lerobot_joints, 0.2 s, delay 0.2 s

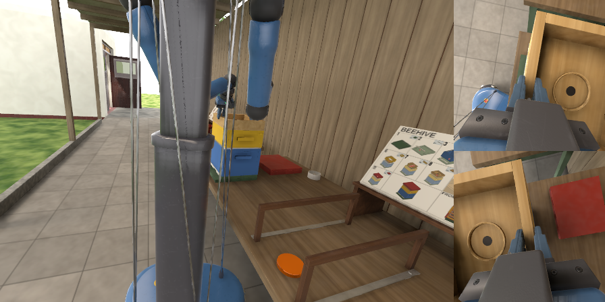R joints 13 14 103 15 -93 -30, 589 -277 1060, 44 16 -89, 35 -94 0, 21. L joints -44 21 92 -25 -99 57, 518 -77 1062, 44 16 -88, 35 -94 0, 18. Torso joints 829. Base. Camera -721 -126 1227, 96 0 -29, 2 -100 9
{"right_j1.pos": 13.3, "right_j2.pos": 13.8, "right_j3.pos": 102.8, "right_j4.pos": 14.9, "right_j5.pos": -92.9, "right_j6.pos": -29.8, "right_grip.pos": 22, "left_j1.pos": -44.1, "left_j2.pos": 21.5, "left_j3.pos": 91.7, "left_j4.pos": -25.3, "left_j5.pos": -99.5, "left_j6.pos": 57.2, "left_grip.pos": 19, "t1.pos": 828.5, "forward.pos": 0.0, "left.pos": 0.0, "turn_left.pos": 0.0}

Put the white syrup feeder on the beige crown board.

{"right_j1.pos": 13.3, "right_j2.pos": 13.8, "right_j3.pos": 103.1, "right_j4.pos": 15.0, "right_j5.pos": -93.3, "right_j6.pos": -29.8, "right_grip.pos": 38, "left_j1.pos": -44.1, "left_j2.pos": 21.5, "left_j3.pos": 92.1, "left_j4.pos": -25.3, "left_j5.pos": -99.9, "left_j6.pos": 57.1, "left_grip.pos": 40, "t1.pos": 828.5, "forward.pos": 0.0, "left.pos": 0.0, "turn_left.pos": 0.0}
